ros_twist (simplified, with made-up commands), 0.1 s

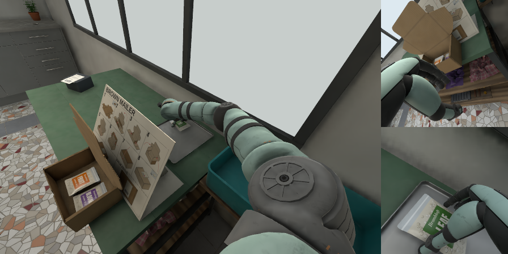R 593 -523 854, 29 -5 -96, -12 -99 2, 51, tips 13 -6 105, 13 78 106, 5 37 59. L 339 240 1014, 4 -8 -100, -49 87 -9, 40, tips 13 -13 104, 18 -65 105, 3 -66 105. Base. Head -45 38. Camera 95 -60 1423, 50 -56 -66, -70 -71 6

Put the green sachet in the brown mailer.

right_twist: {linear: {x: 0.000, y: 0.000, z: 0.000}, angular: {x: 0.00, y: 0.00, z: 0.00}}
right_gripper: {position: 0.036}
right_thumb: {thumb_x: 0.000, thumb_y: 0.000, thumb_z: 0.000}
right_index: {index_x: 0.000, index_y: 0.000, index_z: 0.000}
right_middle: {middle_x: 0.000, middle_y: 0.000, middle_z: 0.000}
left_twist: {linear: {x: 0.000, y: 0.000, z: 0.000}, angular: {x: 0.00, y: 0.00, z: 0.00}}
left_gripper: {position: 0.040}
left_thumb: {thumb_x: 0.000, thumb_y: 0.000, thumb_z: 0.000}
left_index: {index_x: 0.000, index_y: 0.000, index_z: 0.000}
left_middle: {middle_x: 0.000, middle_y: 0.000, middle_z: 0.000}
cmd_vel: {linear: {x: 0.000, y: 0.000}, angular: {z: 0.00}}
head: {pan: 0.00, tilt: 0.00}
